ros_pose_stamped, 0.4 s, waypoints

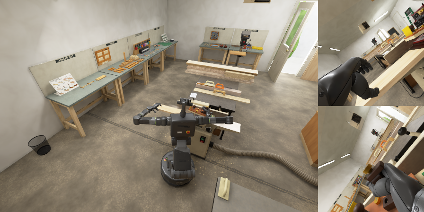R 429 -382 1011, 75 63 21, 64 -77 3, 0, tips 13 46 120, 21 45 124, 4 46 124, -13 46 121, -27 52 108. L 492 260 966, 47 -46 -75, -54 53 -66, 57, tips 15 -11 124, 21 -83 125, 4 -83 125, -13 -84 121, -27 -85 109. Base. Camera -1249 298 2289, 80 -1 -59, -2 -100 -1
right_pose: {position: {x: 0.4291, y: -0.3819, z: 1.0107}, orientation: {x: -0.588, y: -0.224, z: -0.734, w: 0.257}}
right_gripper: {position: 0.0000}
right_thumb: {thumb_x: 0.0132, thumb_y: 0.0464, thumb_z: 0.1203}
right_index: {index_x: 0.0212, index_y: 0.0453, index_z: 0.1239}
right_middle: {middle_x: 0.0038, middle_y: 0.0455, middle_z: 0.1241}
right_ring: {ring_x: -0.0127, ring_y: 0.0464, ring_z: 0.1212}
right_little: {little_x: -0.0273, little_y: 0.0519, little_z: 0.1080}
left_pose: {position: {x: 0.4924, y: 0.2597, z: 0.9664}, orientation: {x: -0.363, y: 0.863, z: -0.322, w: 0.138}}
left_gripper: {position: 0.0573}
left_thumb: {thumb_x: 0.0147, thumb_y: -0.0107, thumb_z: 0.1240}
left_index: {index_x: 0.0214, index_y: -0.0827, index_z: 0.1252}
left_middle: {middle_x: 0.0038, middle_y: -0.0833, middle_z: 0.1254}
left_ring: {ring_x: -0.0129, ring_y: -0.0836, ring_z: 0.1213}
left_little: {little_x: -0.0271, little_y: -0.0852, little_z: 0.1089}
base: {forward: 0.0000, left: 0.0000, turn_left: 0.000}

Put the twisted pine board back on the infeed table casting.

right_pose: {position: {x: 0.4291, y: -0.3813, z: 1.0140}, orientation: {x: -0.588, y: -0.218, z: -0.734, w: 0.261}}
right_thumb: {thumb_x: 0.0231, thumb_y: 0.0866, thumb_z: 0.0903}
right_index: {index_x: 0.0172, index_y: 0.0194, index_z: 0.1079}
right_middle: {middle_x: 0.0058, middle_y: 0.0323, middle_z: 0.1155}
right_ring: {ring_x: -0.0128, ring_y: 0.0465, ring_z: 0.1212}
right_little: {little_x: -0.0256, little_y: 0.0521, little_z: 0.1080}
left_pose: {position: {x: 0.4972, y: 0.2417, z: 0.9448}, orientation: {x: -0.378, y: 0.842, z: -0.348, w: 0.163}}
left_gripper: {position: 0.0582}
left_thumb: {thumb_x: 0.0147, thumb_y: -0.0108, thumb_z: 0.1240}
left_index: {index_x: 0.0214, index_y: -0.0825, index_z: 0.1252}
left_ring: {ring_x: -0.0128, ring_y: -0.0833, ring_z: 0.1210}
left_little: {little_x: -0.0272, little_y: -0.0853, little_z: 0.1089}
base: {forward: 0.0000, left: 0.0001, turn_left: 0.000}
